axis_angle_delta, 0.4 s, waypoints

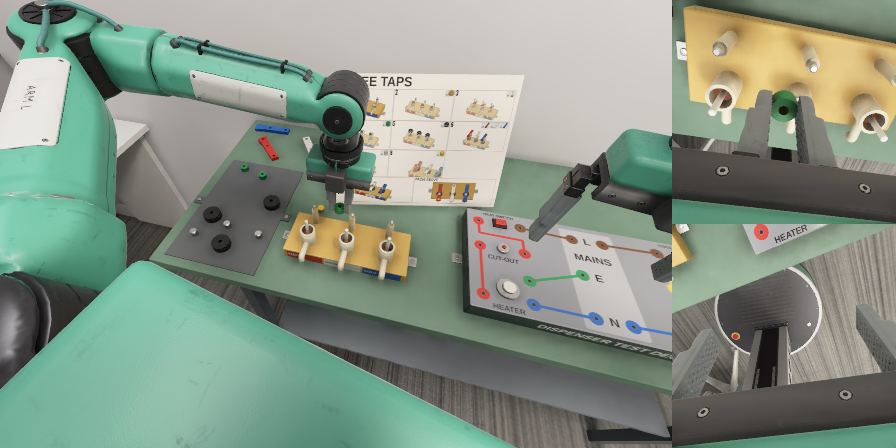R 395 -155 288, 0 0 -100, 0 -100 0, 110. L 463 185 127, -1 0 -100, 18 -98 -1, 20. Base. Head 25 52. Camera 123 32 545, 55 26 -79, 43 -90 0

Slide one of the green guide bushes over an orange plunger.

right position: 0.0 -0.1 0.0; rotation: 0.81 -0.58 0.02 0.1
left position: -1.1 -8.8 -0.3; rotation: -0.88 0.47 -0.06 0.1; gripper: 1.1
base: 0.0 0.0 0.0
head: -0.3 -0.2
